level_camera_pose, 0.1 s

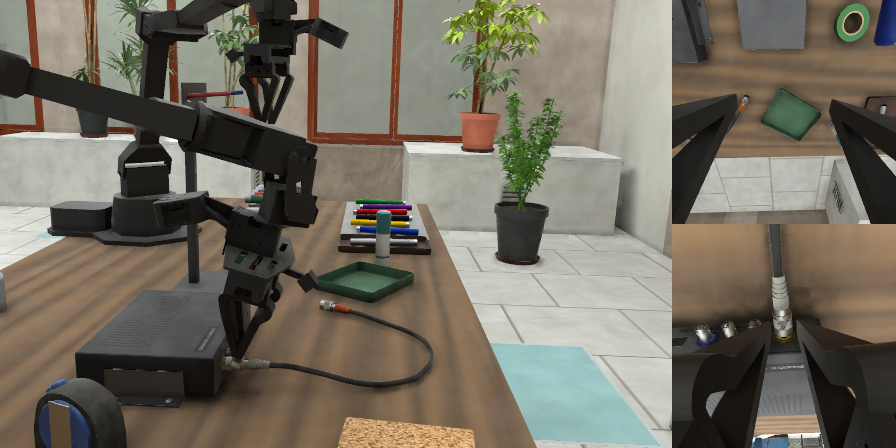R -95 265 614, -26 97 2, -7 0 -100, 18. L -97 53 943, 0 100 2, 12 -2 99, 66. Camera 313, 0 22 98, 100 -2 0
R476566404474597502493500400018 L476513486500600502512498599066

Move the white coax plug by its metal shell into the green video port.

R476567404473596502493500400019
